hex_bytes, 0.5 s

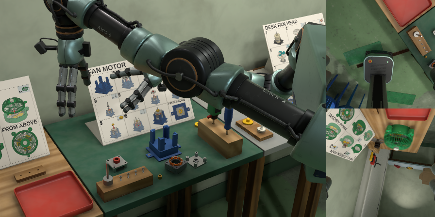R -124 621 1206, -88 44 -18, 31 25 -92, 126, tips 0 -75 146, 12 74 147, -12 74 147. L -196 486 924, 2 100 2, 16 -2 99, 126, tips 0 75 145, 12 -74 147, -12 -74 147. Base. Camera 964, 1 49 87, 100 -1 0

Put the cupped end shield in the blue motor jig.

88273389B7EE7F183600080080080080080080080080080099B9BC7D67E48F67F10008008008008008008008008008005DB523A27
